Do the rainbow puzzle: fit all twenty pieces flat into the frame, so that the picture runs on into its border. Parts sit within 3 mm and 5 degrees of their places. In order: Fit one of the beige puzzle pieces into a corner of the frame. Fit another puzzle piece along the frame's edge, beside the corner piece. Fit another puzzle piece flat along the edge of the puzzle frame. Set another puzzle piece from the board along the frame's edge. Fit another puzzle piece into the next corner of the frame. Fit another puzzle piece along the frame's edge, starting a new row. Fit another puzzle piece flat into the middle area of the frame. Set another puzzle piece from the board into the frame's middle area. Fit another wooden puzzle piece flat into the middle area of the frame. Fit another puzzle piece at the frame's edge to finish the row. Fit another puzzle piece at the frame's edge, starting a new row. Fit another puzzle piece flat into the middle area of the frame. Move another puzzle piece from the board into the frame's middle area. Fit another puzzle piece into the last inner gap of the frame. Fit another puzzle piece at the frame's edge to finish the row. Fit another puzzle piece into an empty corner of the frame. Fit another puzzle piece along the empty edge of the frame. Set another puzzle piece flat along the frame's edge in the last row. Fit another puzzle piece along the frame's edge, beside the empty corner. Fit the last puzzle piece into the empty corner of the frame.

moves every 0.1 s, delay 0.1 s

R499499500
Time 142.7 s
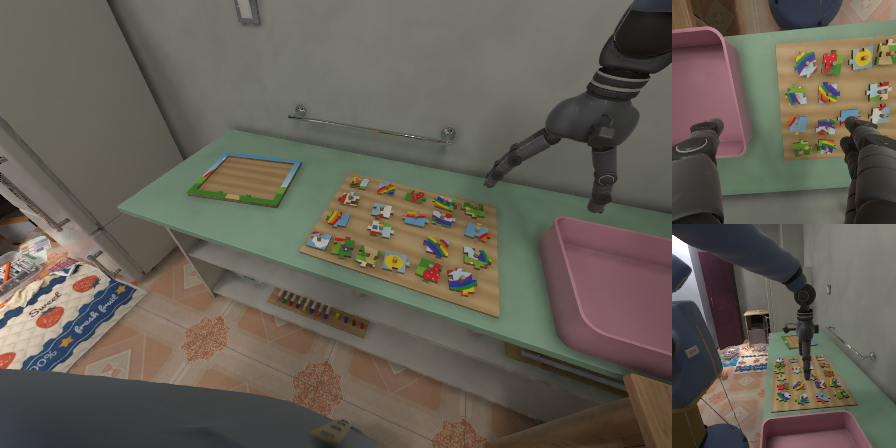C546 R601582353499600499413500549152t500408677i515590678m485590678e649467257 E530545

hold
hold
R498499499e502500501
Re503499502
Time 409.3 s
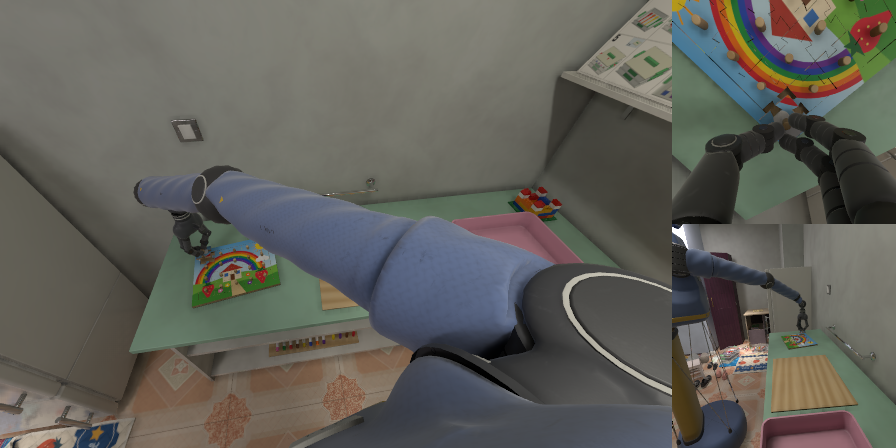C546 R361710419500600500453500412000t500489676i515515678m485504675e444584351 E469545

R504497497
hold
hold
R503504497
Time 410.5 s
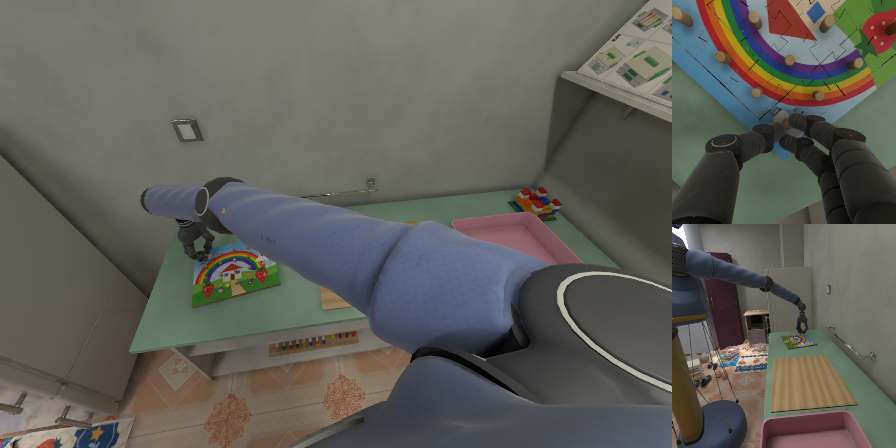C546 R362718418500600500453500412000t500489676i515515678m485504675e444590349 E469545

R503502496e501505499
Re501502501
hold
hold
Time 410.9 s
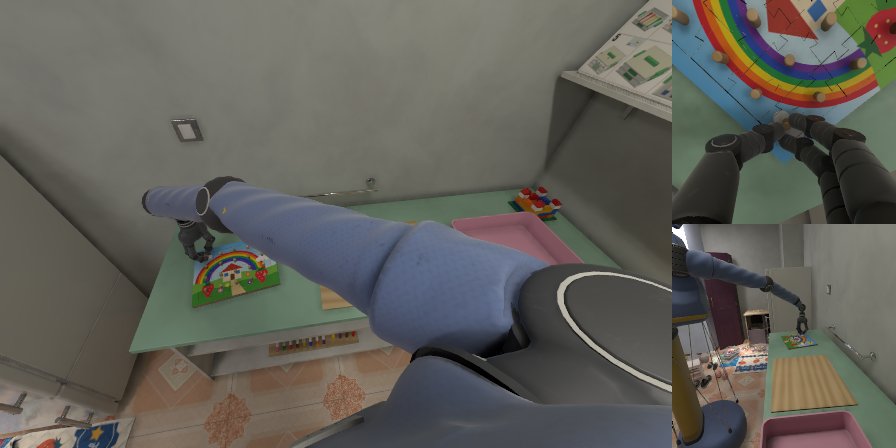C546 R362718418500600500453500412000t500489676i515514678m485504675e445589349 E469545

Rt500505499i500492497e498509494
Rt500502500i500497499m500499500e495516488
R503500498t500499500i500501500m500501500e494523482
Rt500497500i500502500m500503500e495520485
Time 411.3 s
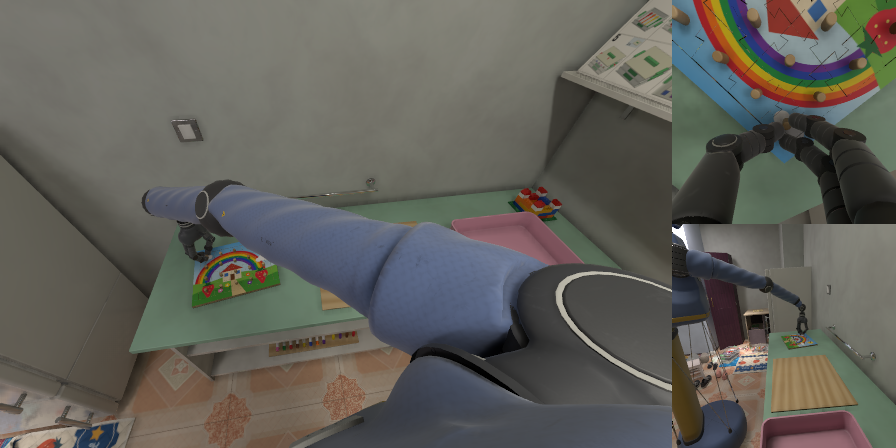C546 R362719418500600500453500412000t500489676i515516678m485504676e443593346 E469545

Rt500496500i500503500m500504500
Rt500495500i500504500m500505500
Rt500484500i500513500m500516501
R503499497t500476500i500523500m500521502
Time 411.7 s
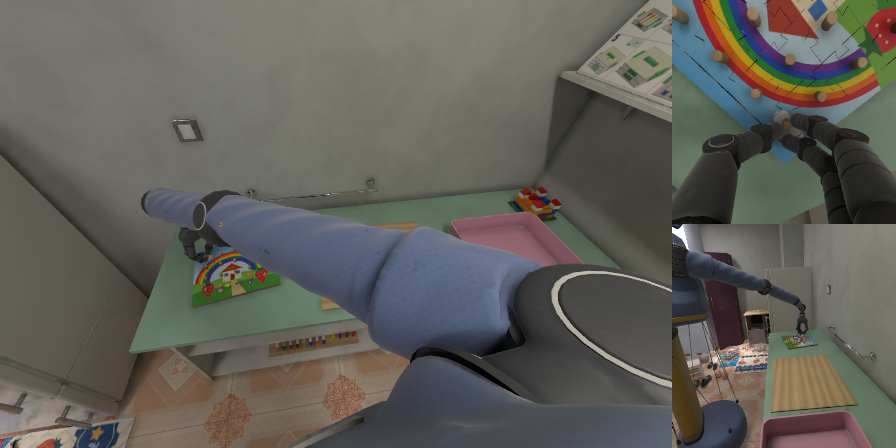C546 R362719418500600500453500412004t500487676i515518677m485509675e443595345 E469545

Rt500466499i500535499m500529502
Rt500467499i500533499m500524502
Rt500475498i500527498
Rt500496501i500511500m500512501
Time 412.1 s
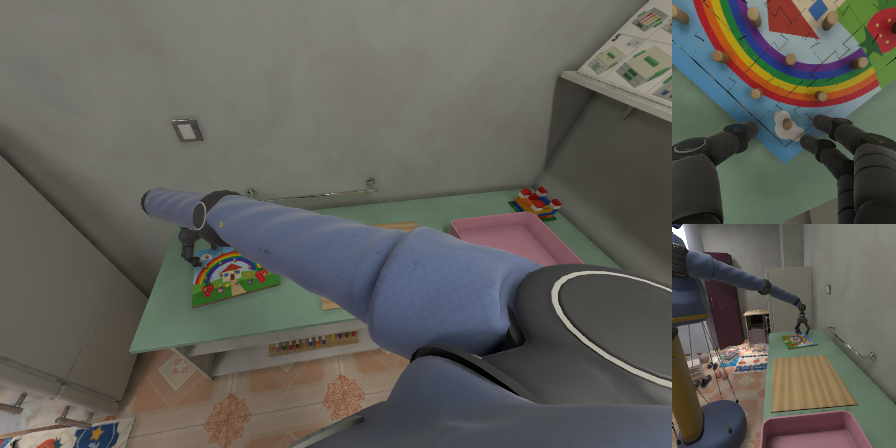C546 R362719418500600500453500412075t500448675i515554677m485536677e443595345 E469545

Rt500507502i500493501m500511501
Rt500511502i500485502m500511501
hold
Ri500491501m500508501
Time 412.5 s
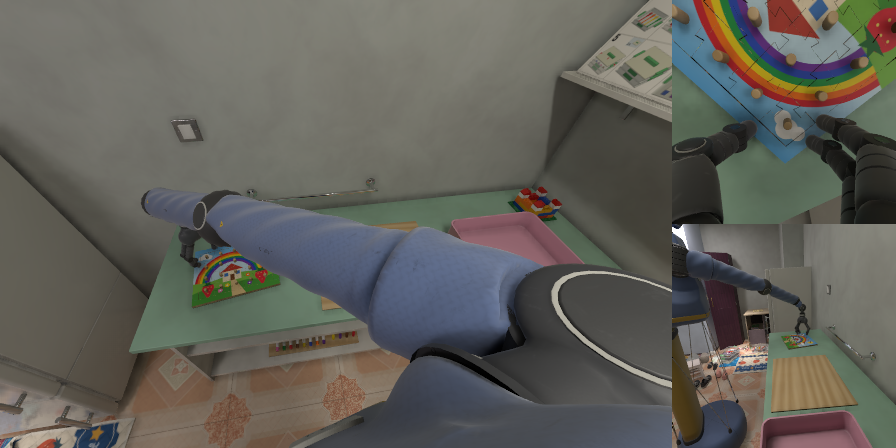C546 R362719418500600499453499412068t500455676i515548678m485544678e443595345 E469545

Rt500502500i500499500m500498500
R503499497501500500500t500506499i500497499m500492499
Rt500509499i500495500m500489499
R504499498i500495500m500491499e503498504
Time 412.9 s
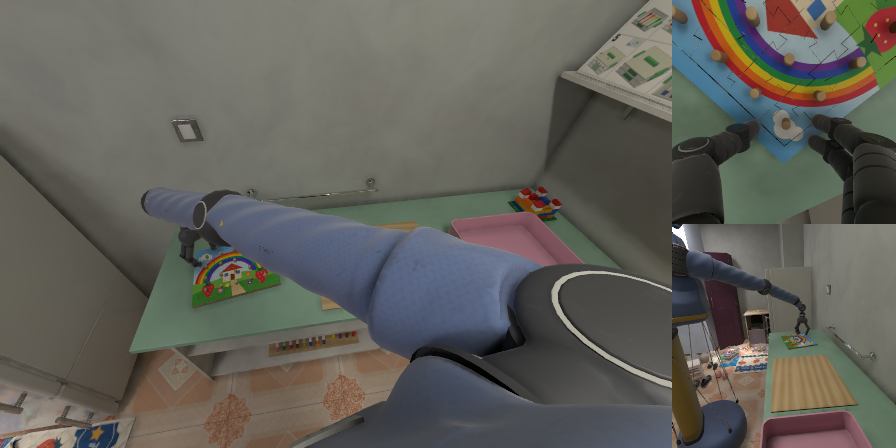C546 R362719418500600500453499412060t500460676i515545677m485540677e443595345 E469545

R504497498t500503500m500497500e505491510
R504491499t500493501i500498501m500506501e503489509
R503481499500501500500m500506501e503485509
R505467498500504500500e508472520
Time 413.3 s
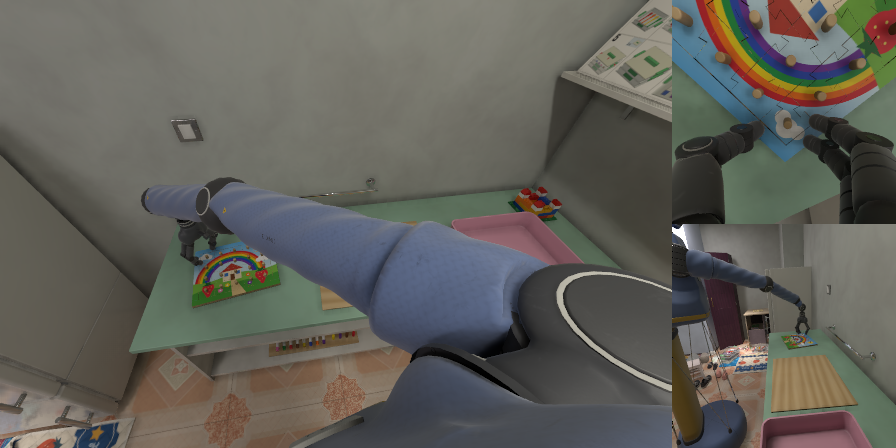C546 R362716418500600500452500412060t500459676i515542678m485540678e445587350 E469545

R508456499500509500500e515461529
R513450499500514500500
R518449499499518499500
R520448500499521499500
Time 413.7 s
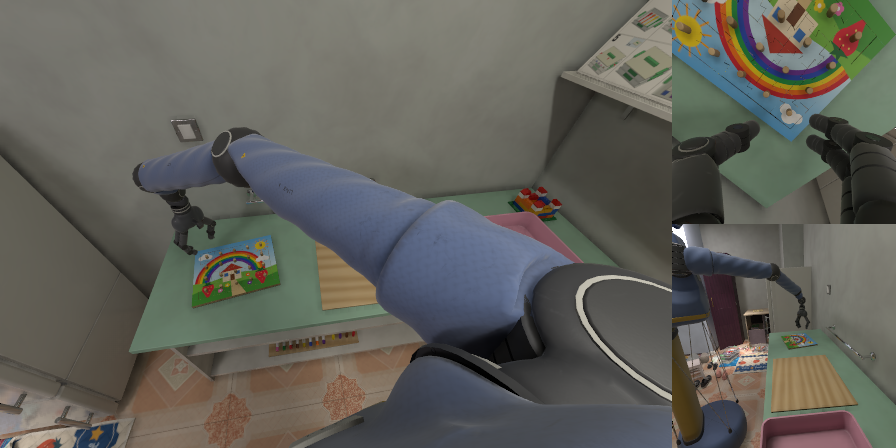C546 R366695418499600501436501423063t500456677i515542679m485542678e457566367 E469545

R521450500499522500500
R524452500499522500500e530471523
R526453501498523499500e525468518
R526453501498522499500
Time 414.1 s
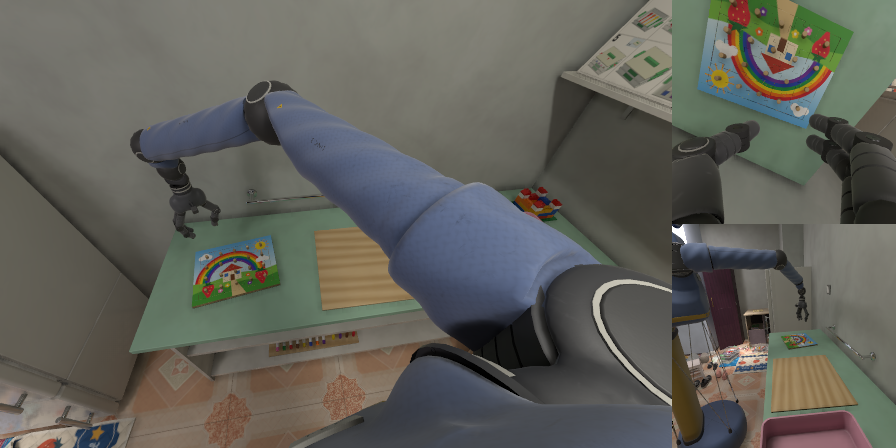C546 R376674419499600501414500449063t500456677i515542679m485542678e473550380 E469545

R527455501499519499500
R526458501499516499500
R524464501499512499500e522477508
R519471501499507500500e515475504
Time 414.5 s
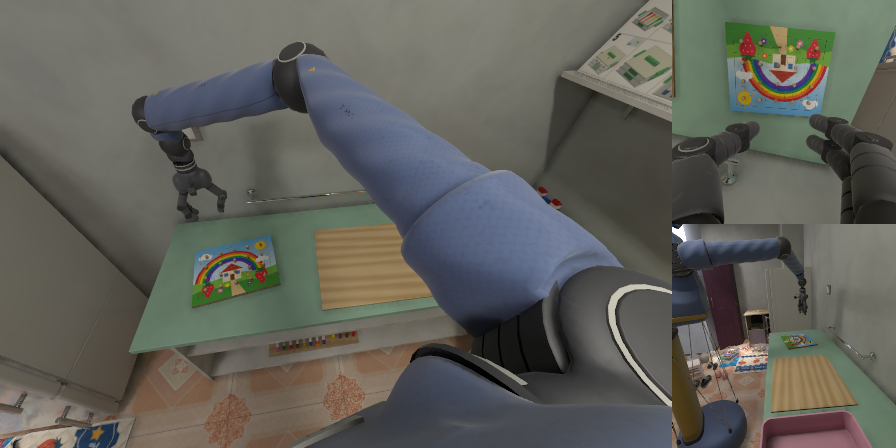C546 R387655420499600501404500471063t500456677i515542679m485542678e487537386 E469545

R514479500499504499500e509483501
R508489499e500494499
R502496499
hold
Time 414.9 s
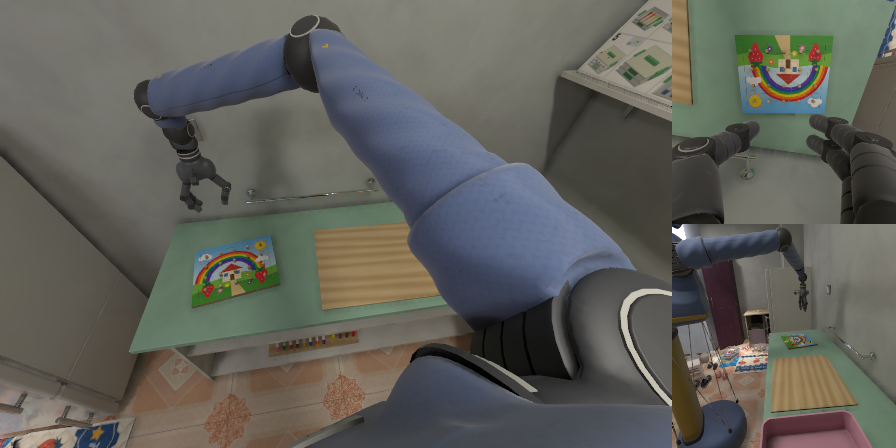C546 R390650421500600500403500474063t500456677i515542679m485542678e490532387 E469545

hold
hold
hold
R499498499
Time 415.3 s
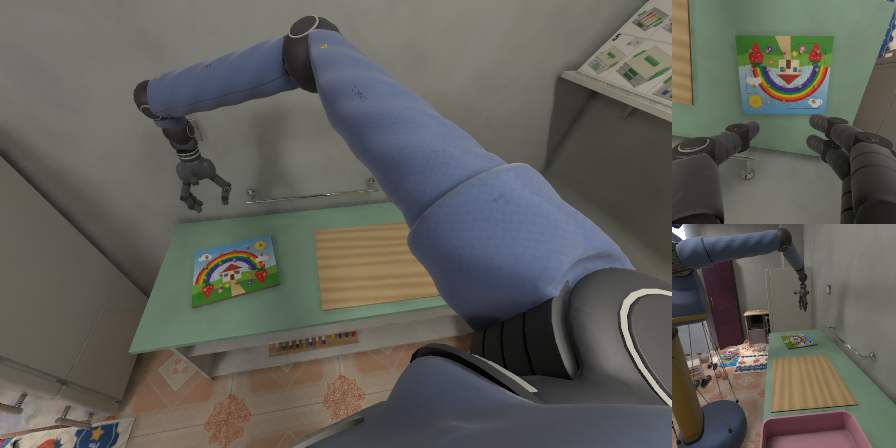C546 R391650421500600500403500474063t500456677i515542679m485542678e490532387 E469545

R498499499
R498499499
hold
hold
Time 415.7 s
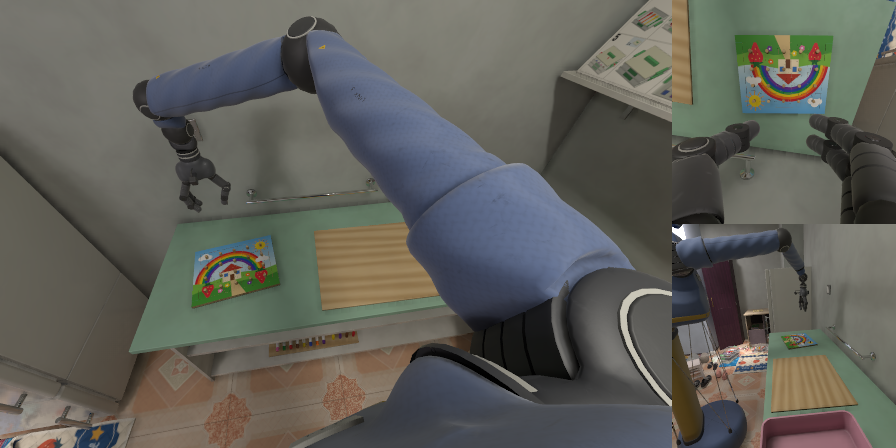C546 R390650421500600500403500474063t500456677i515542679m485542678e489532387 E469545

hold
hold
hold
hold
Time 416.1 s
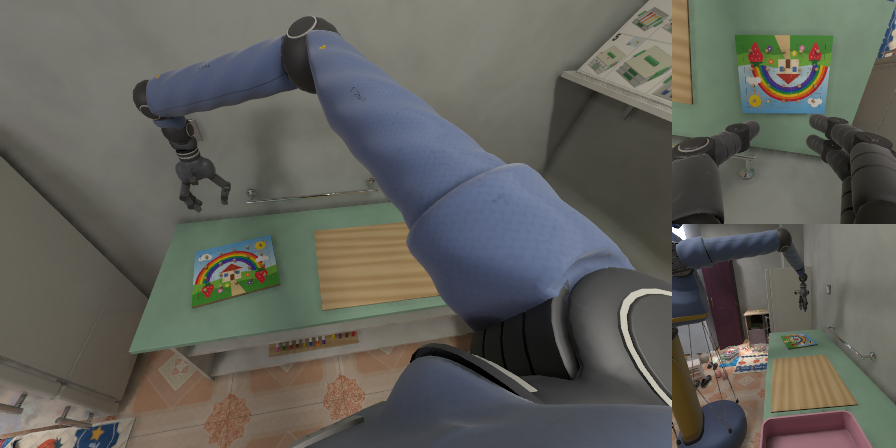C546 R390650421500600500403500474063t500456677i515542679m485542678e489532387 E469545

hold
hold
hold
hold
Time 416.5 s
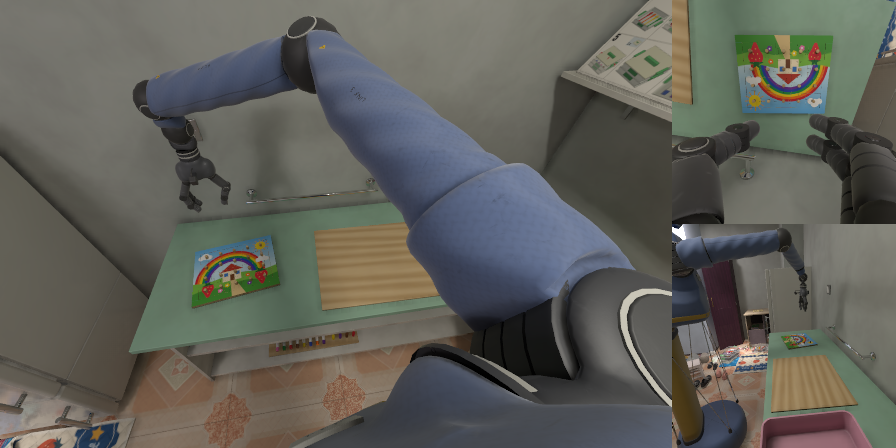C546 R390650421500600500403500474063t500456677i515542679m485542678e489532387 E469545

done
